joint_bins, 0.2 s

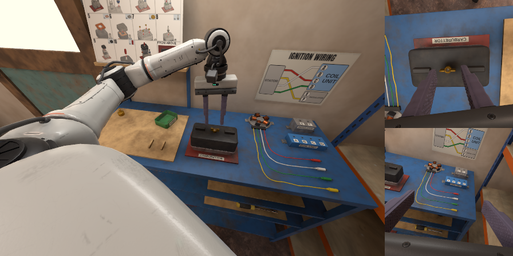R joints 24 64 33 141 -82 89 17, 382 -254 358, 73 47 -50, 56 -82 5, 128. L joints 82 50 -65 94 -88 105 -99, 482 258 165, -1 -12 -99, -59 80 -9, 46. Torso joints 371. Base. Head 42 43. Camera 131 56 496, 54 49 -68, 67 -74 0

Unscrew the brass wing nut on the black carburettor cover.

130 130 127 127 129 127 129 255 145 126 103 131 126 125 123 91 126 128 128 128 128 128
